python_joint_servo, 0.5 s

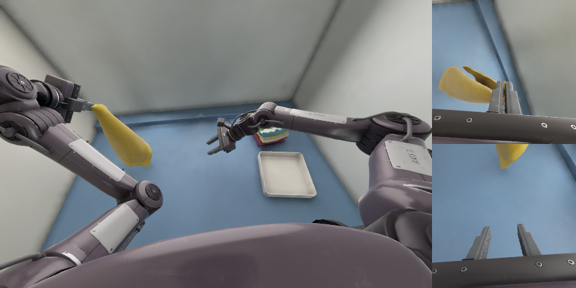R joints 75 50 -94 100 -38 14 50, 501 -44 157, 9 72 -69, 99 -4 9, 43. L joints 38 -11 31 117 -22 -108 -128, 575 347 380, 68 0 -73, 66 -45 61, 3. Torso joints 787. Base. Camera 129 -12 689, 59 -9 -81, -16 -99 0
right.servo_j([1.305, 0.874, -1.639, 1.751, -0.658, 0.241, 0.869])
right.gripper.move(0.043)
left.servo_j([0.671, -0.190, 0.545, 2.036, -0.381, -1.893, -2.236])
left.gripper.move(0.003)
torso.move(0.787)
base.move(0.000, 0.000, 0.000)

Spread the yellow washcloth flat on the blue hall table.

left.servo_j([0.582, -0.217, 0.479, 2.112, -0.283, -1.811, -1.956])
left.gripper.move(0.004)
